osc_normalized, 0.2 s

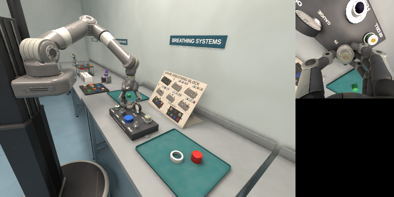R 486 79 75, -3 1 -100, -92 40 3, 52, tips 0 -37 175, 30 25 176, 0 39 178, -30 25 176. Base. Camera 355 -786 487, 26 88 -39, 96 -27 4

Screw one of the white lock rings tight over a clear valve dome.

[0.000, 0.000, 0.000, 0.000, 0.000, 0.000, 0.25, 0.000, -0.021, 0.000, 0.000, 0.022, 0.000, 0.000, 0.018, -0.001, 0.000, 0.019, 0.000, 0.000, 0.000, 0.000]
